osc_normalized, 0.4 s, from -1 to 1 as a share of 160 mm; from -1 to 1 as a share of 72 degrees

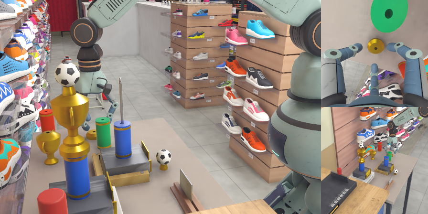R 570 -4 49, -1 0 -100, 99 17 0, 62, tips 0 -39 146, 34 20 147, -34 19 146. Base. Camera 362 886 409, 2 -94 -34, -100 -2 0

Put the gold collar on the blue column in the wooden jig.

[0.002, -0.004, -0.051, 0.000, 0.003, 0.005, 0.12, 0.000, 0.000, 0.000, 0.000, 0.000, 0.000, 0.000, 0.000, 0.000, 0.000, 0.000, 0.000]
